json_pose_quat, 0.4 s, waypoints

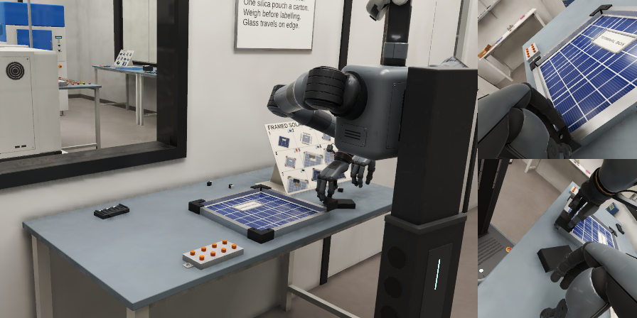R 394 -323 75, 0 0 -100, -9 100 0, 39, tips 17 19 124, 26 75 125, 6 74 125, -13 40 66. L 347 -79 65, 0 0 -100, 17 -98 0, 18, tips 16 -27 124, 25 -61 125, 6 -62 124, -14 -43 56. Base. Camera -882 1161 620, 80 -55 -24, -56 -83 4
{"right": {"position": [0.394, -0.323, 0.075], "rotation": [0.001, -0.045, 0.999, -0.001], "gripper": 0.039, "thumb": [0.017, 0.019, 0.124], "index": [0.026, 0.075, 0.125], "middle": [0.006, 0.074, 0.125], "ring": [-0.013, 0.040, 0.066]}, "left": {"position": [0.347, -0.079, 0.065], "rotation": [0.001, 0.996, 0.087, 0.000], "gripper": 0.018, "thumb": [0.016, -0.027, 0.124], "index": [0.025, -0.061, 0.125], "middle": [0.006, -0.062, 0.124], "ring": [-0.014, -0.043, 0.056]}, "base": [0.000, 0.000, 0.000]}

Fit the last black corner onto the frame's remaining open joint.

{"right": {"position": [0.393, -0.323, 0.075], "ring": [-0.013, 0.040, 0.067]}, "left": {"position": [0.346, -0.077, 0.063], "rotation": [0.001, 0.997, 0.083, 0.000], "gripper": 0.003, "thumb": [0.018, -0.043, 0.119], "index": [0.024, -0.051, 0.122], "middle": [0.006, -0.055, 0.121], "ring": [-0.013, -0.043, 0.056]}}
